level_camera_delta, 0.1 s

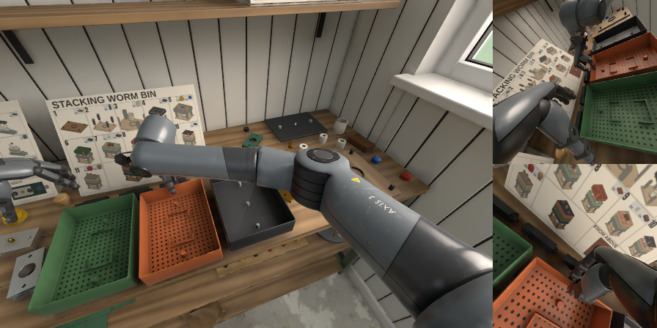R -228 481 398, 11 94 -31, -33 33 88, 0, tips 17 37 123, 24 52 125, 6 52 124, -13 40 61. L -463 376 277, 1 100 -1, -59 0 -81, 96, tips 17 13 122, 29 -106 123, 6 -107 125, -18 -107 121. Base. Head -4 44. Camera 532, 0 69 72, 100 0 0

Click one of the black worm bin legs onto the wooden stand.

R504499493499500500501t504528487i499485493m500487493r500501497 L500500500 B500500500
